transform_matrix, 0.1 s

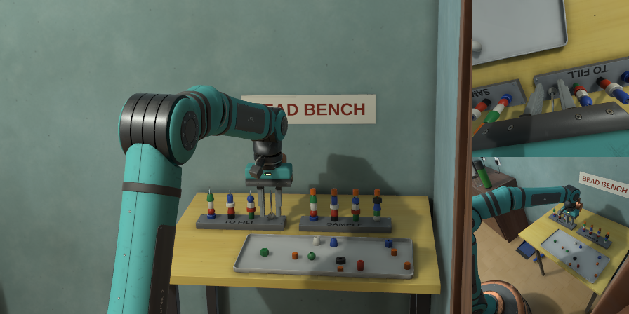R 728 -377 45, 0 0 -100, 29 96 0, 28. Camera -1025 -99 757, 95 -11 -30, -13 -99 -5
matrix: -0.957 0.291 -0.002 0.728 0.291 0.957 0.002 -0.377 0.002 0.002 -1.000 0.045; gripper: 0.028

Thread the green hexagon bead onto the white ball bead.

matrix: -0.966 0.257 -0.003 0.676 0.257 0.966 0.003 -0.362 0.004 0.003 -1.000 0.046
